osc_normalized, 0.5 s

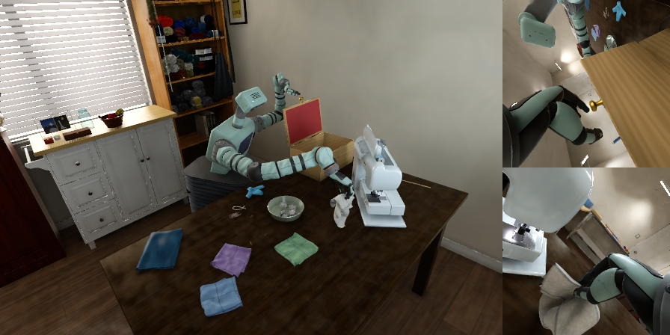R 789 -336 155, 15 -8 -99, 88 -44 17, 0, tips 14 29 105, 18 41 105, 7 41 105. L 404 336 413, 93 -8 -37, 4 99 -11, 22, tips 13 -15 104, 13 -63 105, 5 -37 62. Base. Camera 852 -1369 845, -38 80 -47, 92 39 -8

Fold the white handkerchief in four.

[-0.234, -0.106, -0.143, -0.006, -0.006, 0.001, 1.00, 0.000, 0.000, 0.000, 0.000, 0.000, 0.000, 0.000, 0.000, 0.000, -0.002, -0.001, 0.001, 0.000, 0.000, 0.000, 0.45, 0.000, 0.000, 0.000, 0.000, 0.000, 0.000, 0.000, 0.000, 0.000, 0.000, 0.000, 0.000]
